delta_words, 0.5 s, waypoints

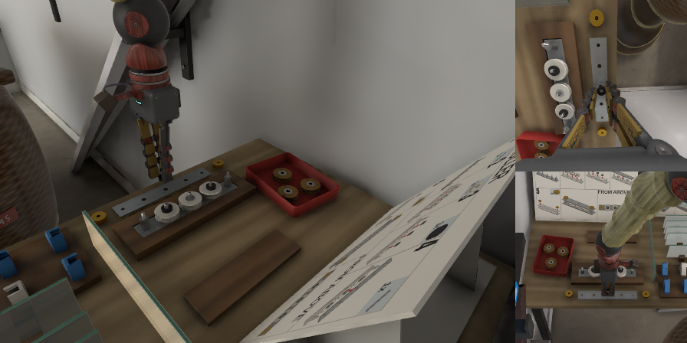R -175 365 535, 0 100 0, -71 0 71, 17. Camera 418, 3 56 83, 100 -5 0

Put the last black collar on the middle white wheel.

R right 54 up 30 near 52 tipaway 0 close 5
